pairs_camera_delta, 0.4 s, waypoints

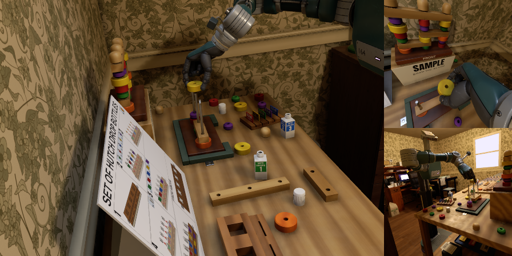R 8 -131 1098, -16 98 14, -80 -21 56, 28, tips 15 16 124, 15 74 125, 6 45 63, -10 43 56, -22 42 51. Base. Camera 572, -10 -89 -45

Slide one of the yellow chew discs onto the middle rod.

position x=+4 y=+43 z=+22 rotation rx=-0.2 ry=+0.0 rz=+0.0 grip=-15 thumb thumb_x=+1 thumb_y=+12 thumb_z=-2 index index_x=+1 index_y=-13 index_z=-2 middle middle_x=+0 middle_y=+0 middle_z=+0 ring ring_x=+0 ring_y=+0 ring_z=+0 little little_x=+0 little_y=+0 little_z=+0 | base forward=+0 left=+0 turn_left=+0.0
